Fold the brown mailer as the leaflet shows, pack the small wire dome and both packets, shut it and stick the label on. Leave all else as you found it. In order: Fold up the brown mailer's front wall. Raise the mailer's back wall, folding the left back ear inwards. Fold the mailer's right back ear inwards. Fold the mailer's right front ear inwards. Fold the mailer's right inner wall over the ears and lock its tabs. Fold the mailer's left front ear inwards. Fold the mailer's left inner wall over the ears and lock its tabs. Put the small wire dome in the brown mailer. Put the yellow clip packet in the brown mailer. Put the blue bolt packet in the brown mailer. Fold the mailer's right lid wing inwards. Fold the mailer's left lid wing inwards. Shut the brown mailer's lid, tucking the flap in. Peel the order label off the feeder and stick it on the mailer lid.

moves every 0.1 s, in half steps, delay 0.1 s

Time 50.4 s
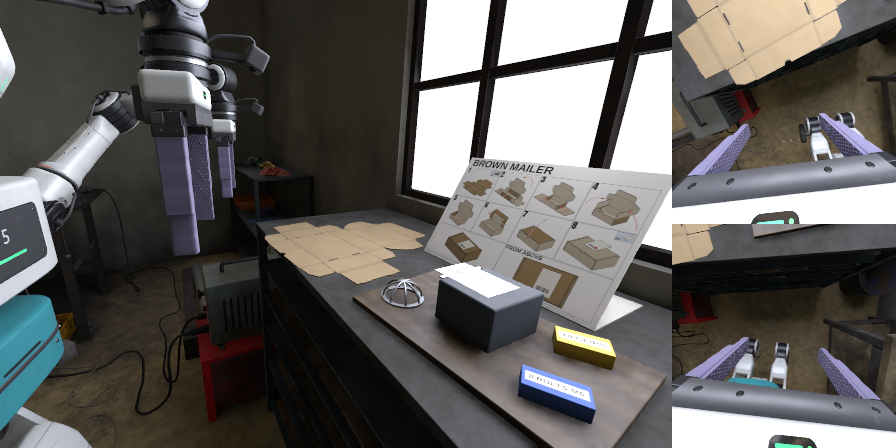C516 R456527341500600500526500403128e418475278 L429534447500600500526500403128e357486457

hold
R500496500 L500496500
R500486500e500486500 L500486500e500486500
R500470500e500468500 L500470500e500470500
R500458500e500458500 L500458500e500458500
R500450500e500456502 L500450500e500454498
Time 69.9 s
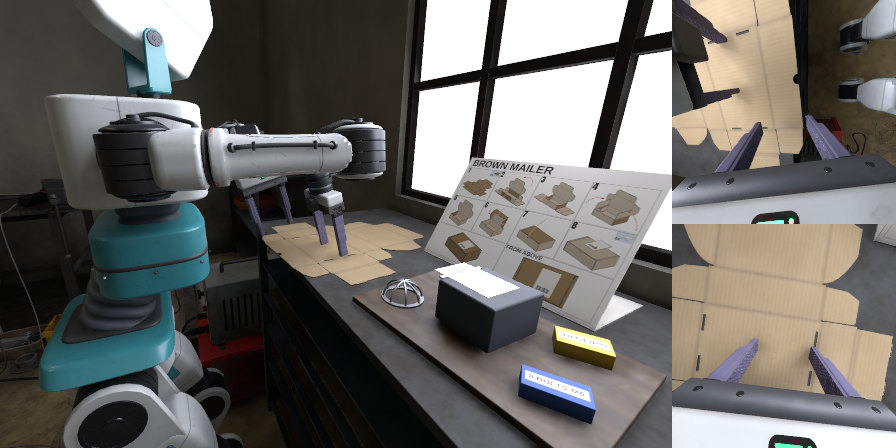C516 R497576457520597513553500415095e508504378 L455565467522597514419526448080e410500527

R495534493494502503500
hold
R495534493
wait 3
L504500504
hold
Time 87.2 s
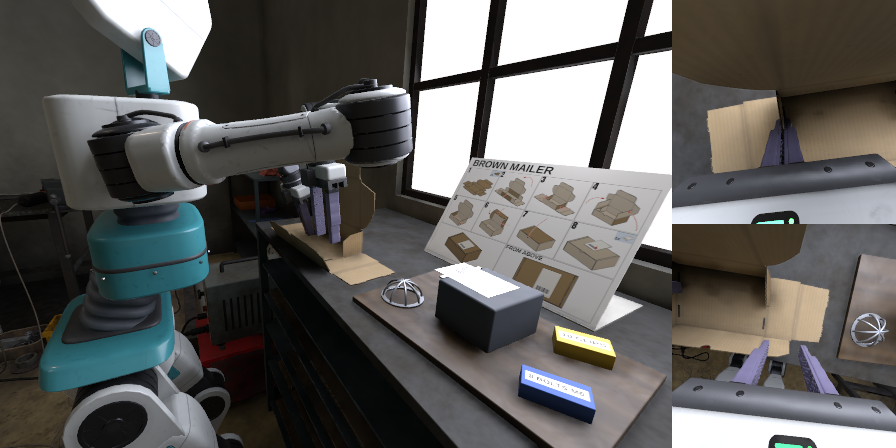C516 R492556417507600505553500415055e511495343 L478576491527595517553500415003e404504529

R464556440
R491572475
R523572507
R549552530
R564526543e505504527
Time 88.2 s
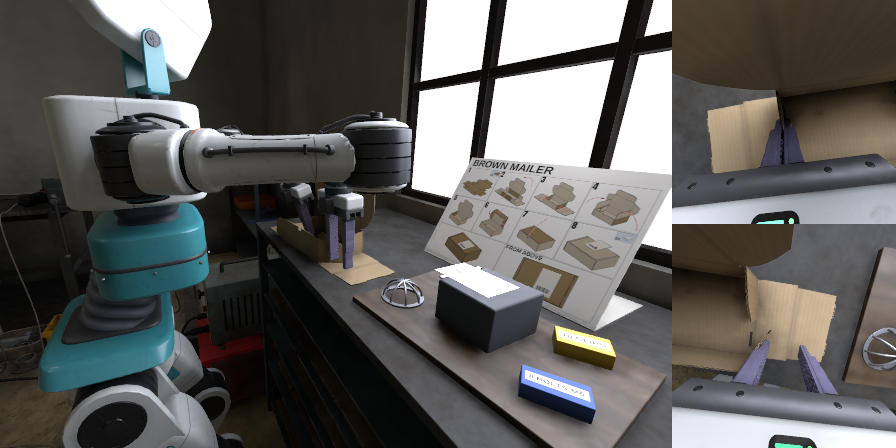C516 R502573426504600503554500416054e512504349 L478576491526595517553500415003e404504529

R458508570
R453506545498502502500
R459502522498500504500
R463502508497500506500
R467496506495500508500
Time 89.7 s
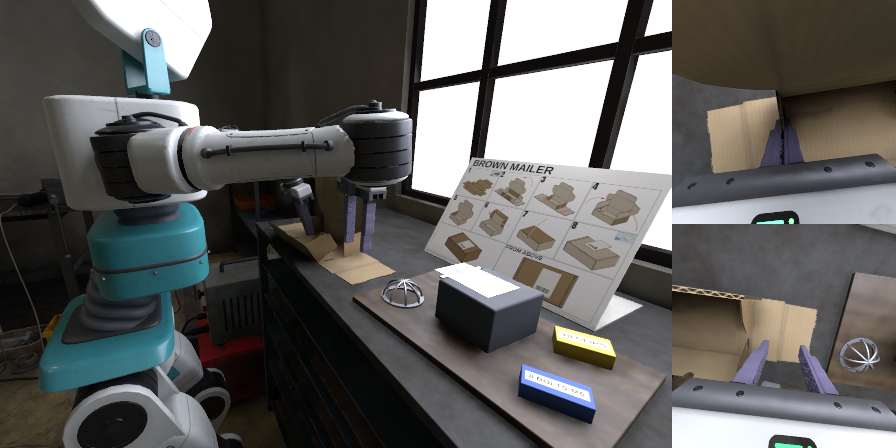C516 R513564423497600504553505416055e512501348 L478576491526595517554500416003e404504529

R530544467
R513516491
hold
hold
hold
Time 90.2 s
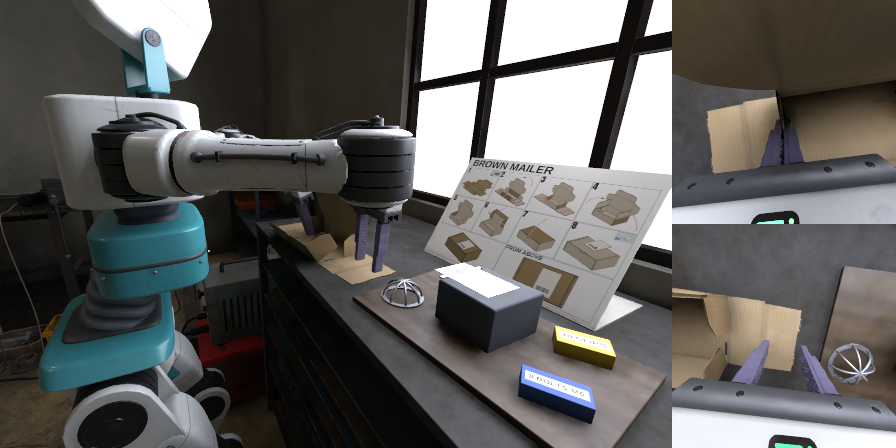C516 R518570417496600507553508416055e511506338 L478576491526595517554500416003e404504529

hold
R504504504
R506506505
hold
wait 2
R504514502
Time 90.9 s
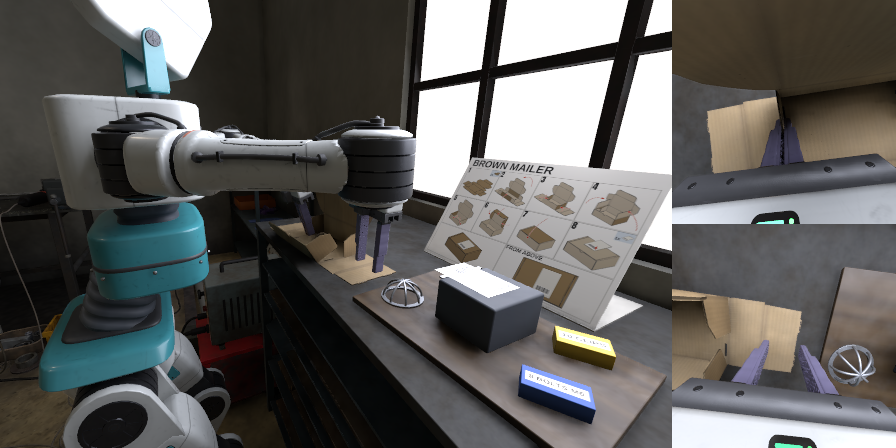C516 R519571417496600507553508416055e511506339 L478576491526595517554500416003e404504529

R506528505
R508534505
R506530505500498500500
R501518508
R497508512
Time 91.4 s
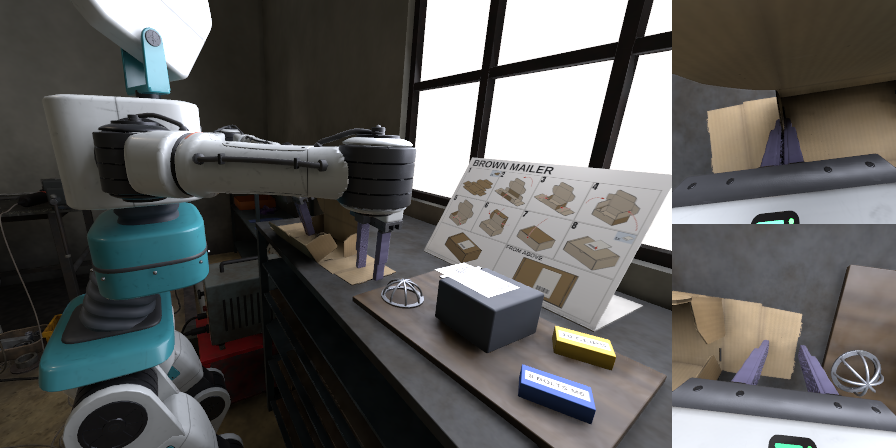C516 R519576418496600507554508416055e511508339 L478576491526595517554500416003e404504529

R496504516
R494498515
R494480515
R492460519
R487452527e502474514 Le504514500
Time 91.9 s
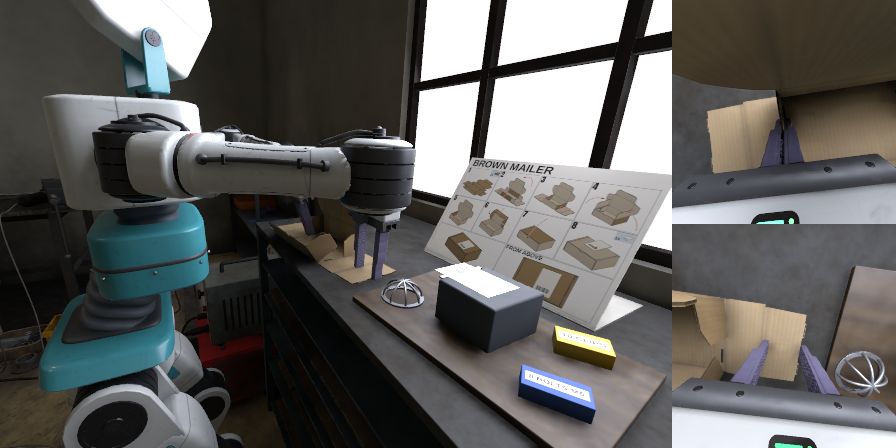C516 R518575419497600505554506416057e511508342 L478576491526595517554500416003e404504529

R482454536
R477464544
R477474542
R497496512
R519518478
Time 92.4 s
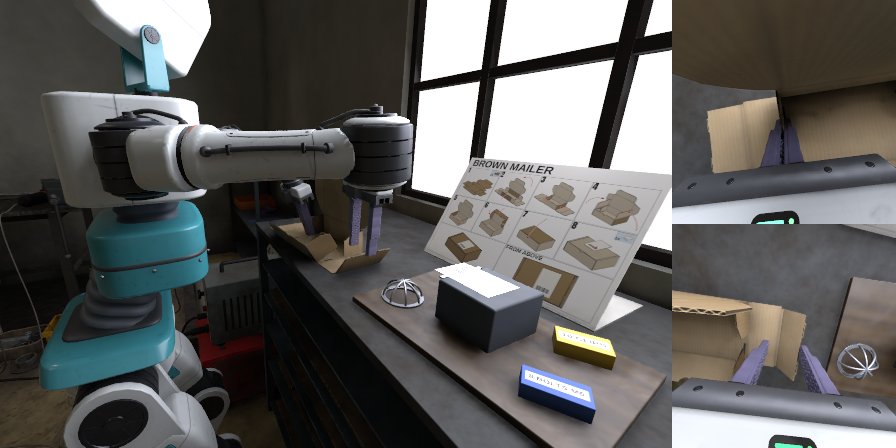C516 R514563425497600505554505416057e512502348 L478576491526595517554500416003e404504529

R530538461
R528548465
R516552482
R504544498502500502500
R494516515508500505500
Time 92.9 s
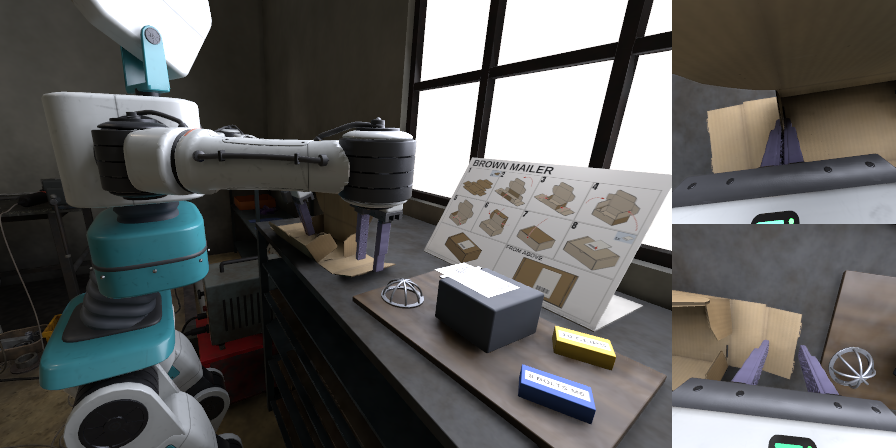C516 R519572418496600507554508416055e511507340 L478576491526595517554500416003e404504529

R487486525513500507500
R485466529515500510500
R482462532515500512500e500488496
R482476536502500502500 Le504506496
R484494532487500493500
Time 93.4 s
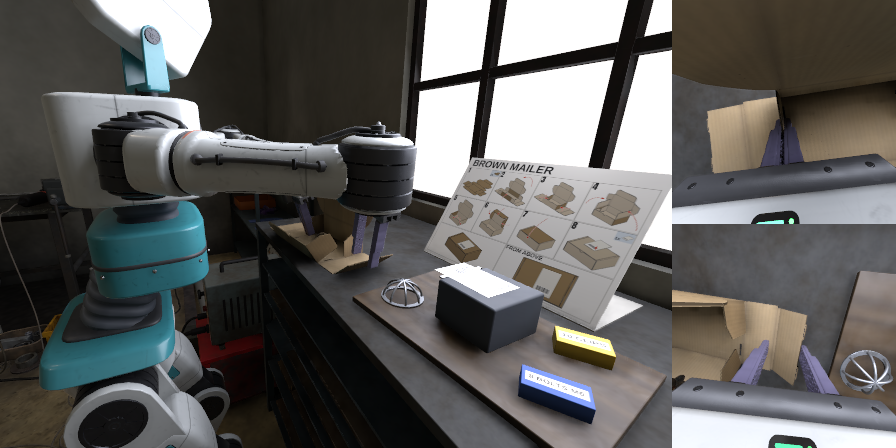C516 R516568423490598517553520417056e511507338 L478576491526595517554500416003e404504529

R489520523477500487500
R497540512473500485500
R502532504483500488500
R502512504494500495500
R502504502
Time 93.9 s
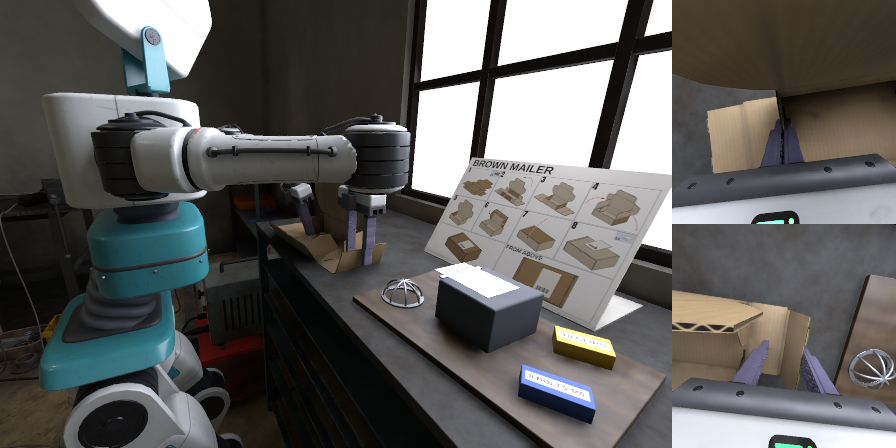C516 R513572427500600500554500416056e512504352 L478576491526595517554500416003e405503529

hold
R504504502500500500460
R504504502500500500460
R502504502500500502460
R502504504500500502460
R504504504500500500472
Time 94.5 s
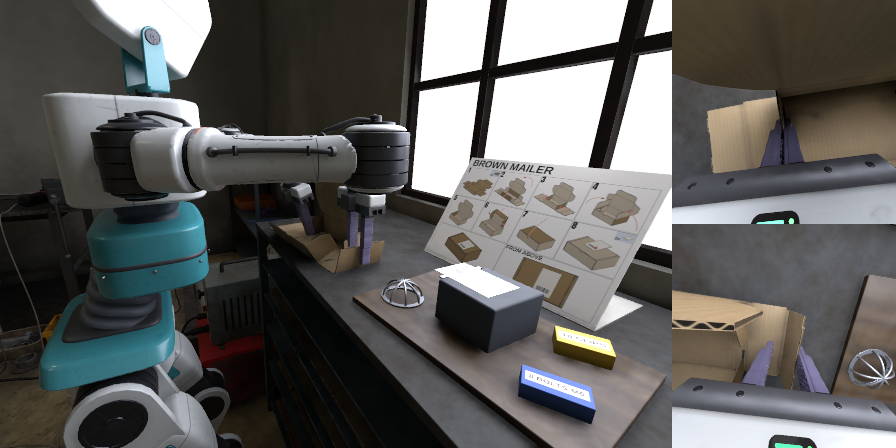C516 R513572427500600500554500416028e512504352 L478576491526595517554500416003e405503529

hold
R502502504
hold
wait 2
R499482508
R496460514502500498500
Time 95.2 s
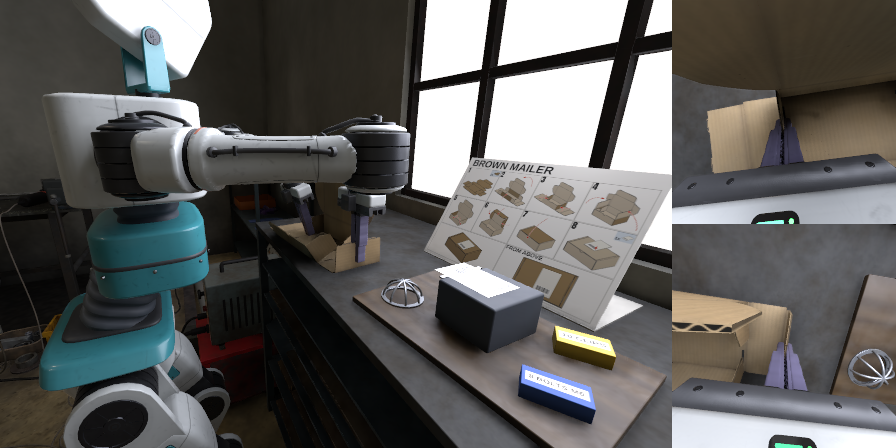C516 R513572427500600500554500416002e512504352 L478576491526595517554500416003e405503529

R492452521502500496500
R487454527504500496500
R484458532507498495500
R482464538
R479472542507500495500
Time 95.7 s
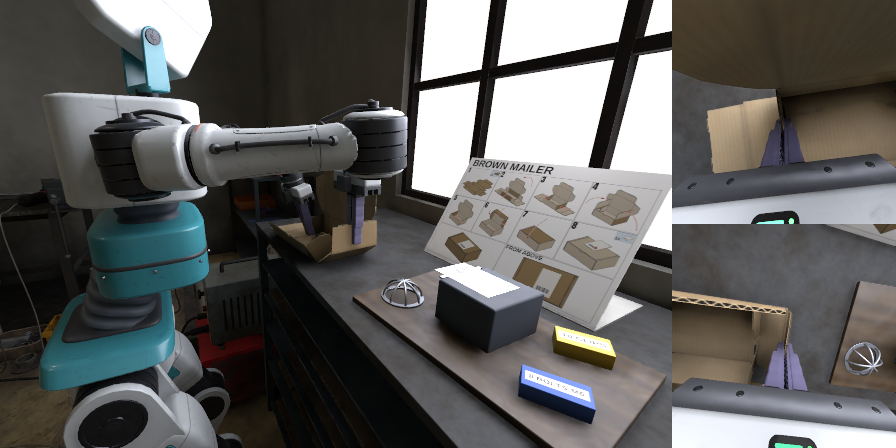C516 R510560432502600500554499416002e512498358 L478576491526595516553500415003e405503529

R477480546
R475488548507498495500e494486534
R477494546e493484531
R485500530504498496500e496494518
hold
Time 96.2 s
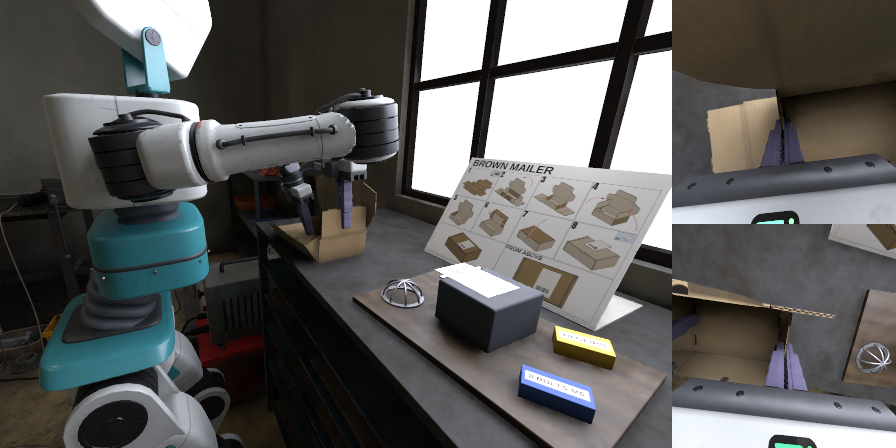C516 R504554441505600502554499416002e510495366 L478576491526595516553500415003e405503529

hold
hold
R493504511502494496540 L498536500498500502490
R484504520502488496540
R475504525504484496540
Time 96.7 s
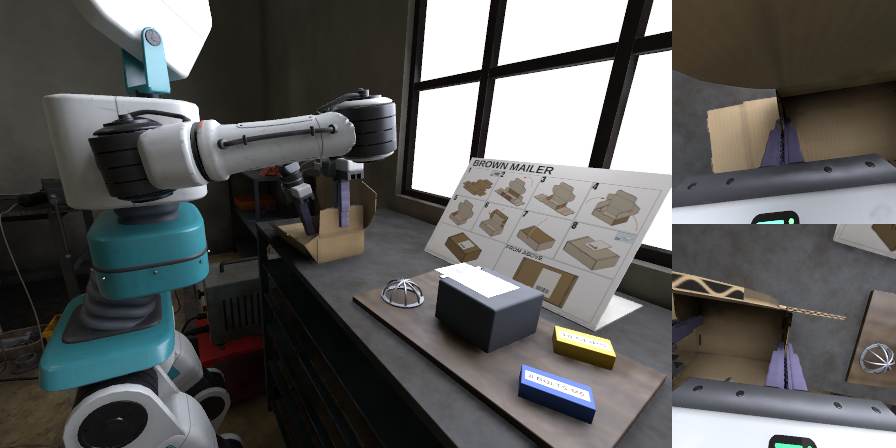C516 R503554443506600502555498416002e510495369 L478576491526595516553500415003e404503529

R471506527504484496540
R479504522502486498540
R481504522500486500540
R481504522500488500540
R482504518500486500540
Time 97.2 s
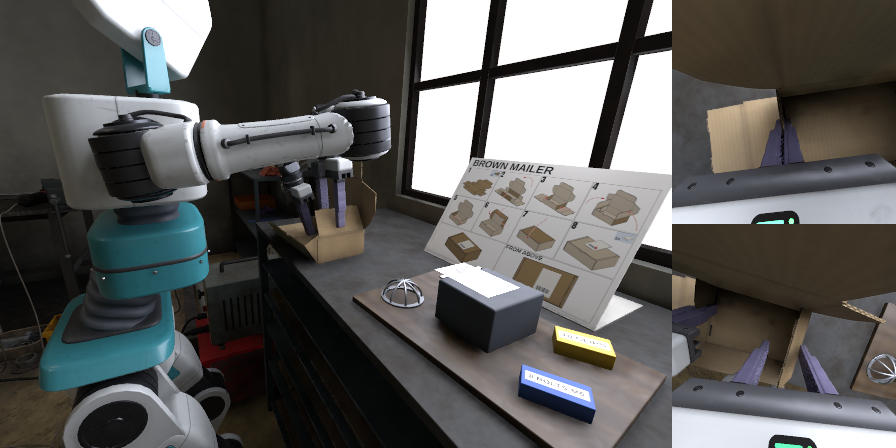C516 R496555449507600504566498425076e508495374 L478576491526595516553500415002e405503529

R479504510500480500526
R478504500498474500500
R477504489498468500500
R478504481498464500500
R478504477496462500500e504496484
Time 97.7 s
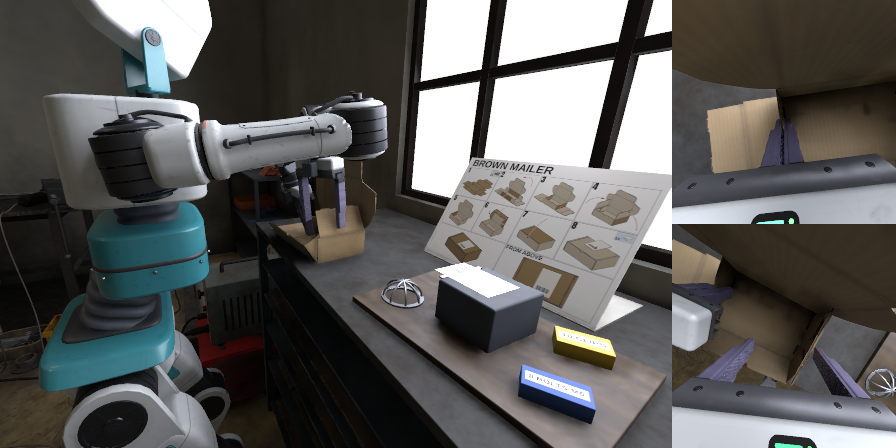C516 R490555449508600505579497439110e508495375 L478576491526595516553500415002e405503529

R480504478496464500500e504496484
R480504480496464500500e504498486
R482504480496464500500
R488504481496464498500
R494506483496462498500
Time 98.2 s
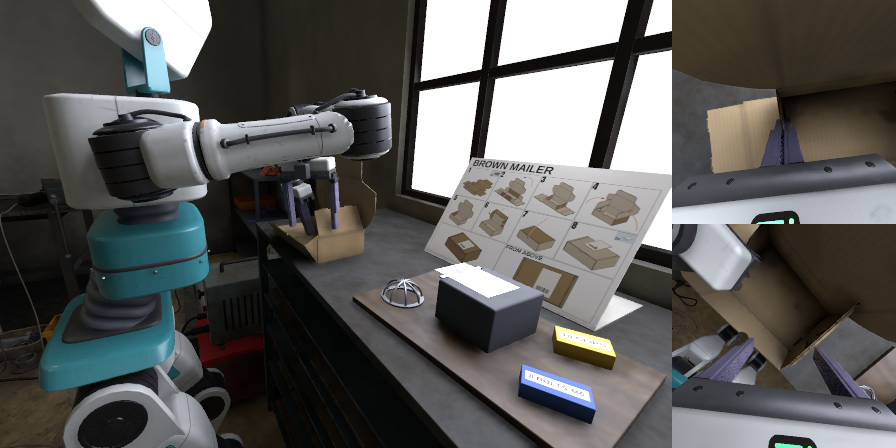C516 R484555443508600505595494470110e509495371 L478576491526595516553500415002e405503529

R498508486496462498500
R500508486497466494500
R501512490498474486500
R505518494499482476500
R506522499500488468500
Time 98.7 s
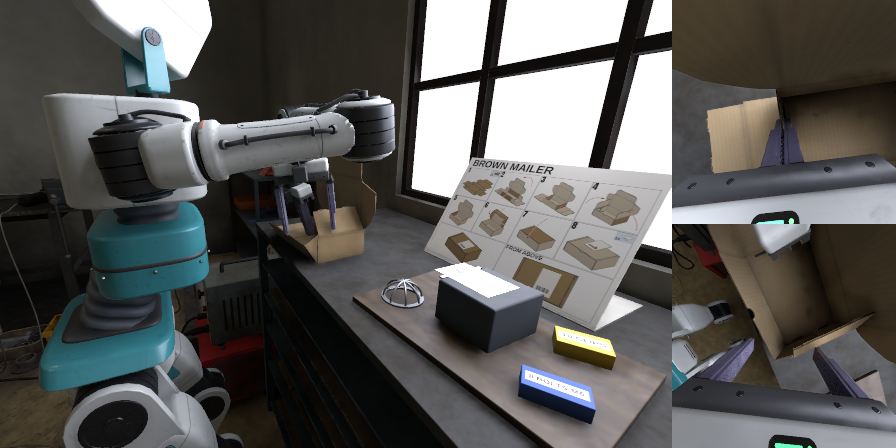C516 R483557438517598506599483503110e509494370 L478576491526595516553500415002e405503529

R510522503502494468500
R517516510500498480500
R526508517
R532504522498500502500
R534504522498500504500
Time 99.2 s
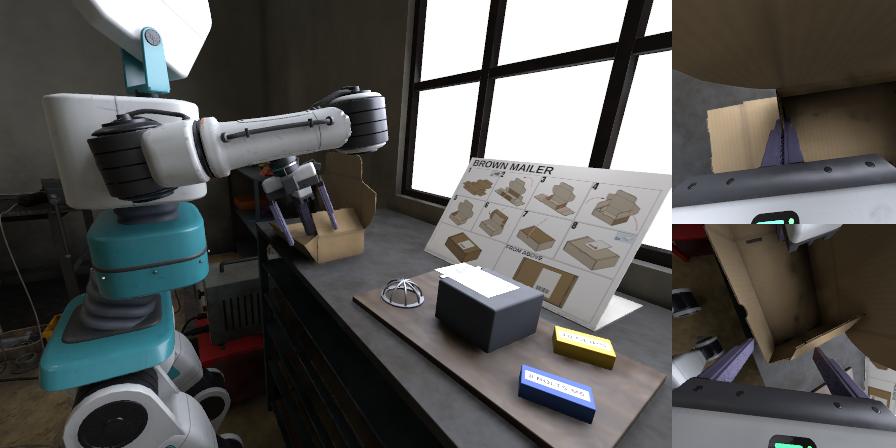C516 R486560439536593507593464506110e508493375 L478576491526595516553500415002e405503529

R534502524498500504500
R530502521
R519502514
R509504507500500502500e500494496
hold
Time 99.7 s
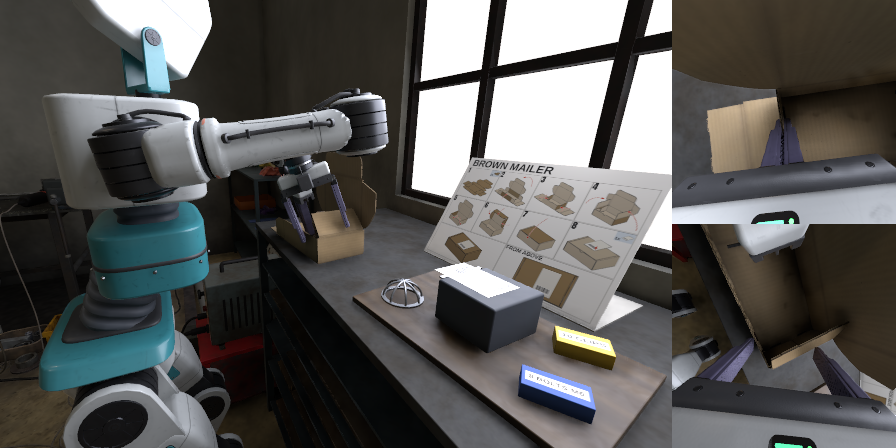C516 R492560443534594505594466507110e508493375 L478576491526595516553500415002e405503529

hold
R493508525506494505500
R481512546513490511500
R474518553514494522500
R474524549509502527500
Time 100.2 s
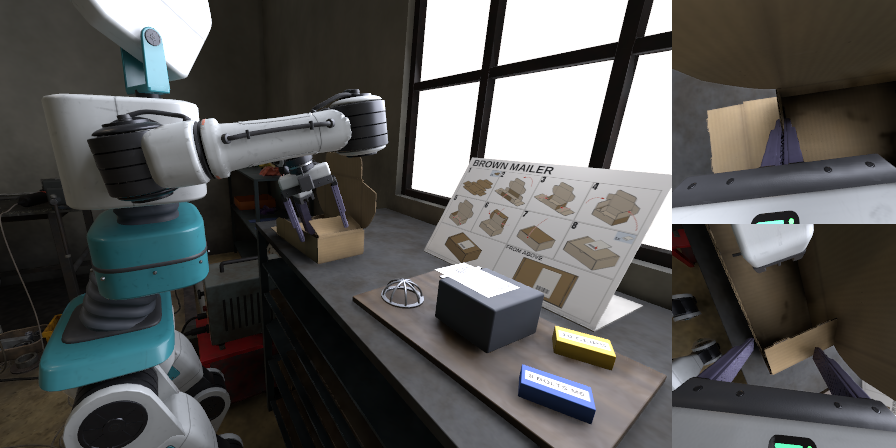C516 R491561447530595510595469509110e508494376 L478576491526595516553500415002e405503529

R478526538503510528500
R483528524499516528500
R489526509495522526500
R492524499492528521500
R495520489486532515500
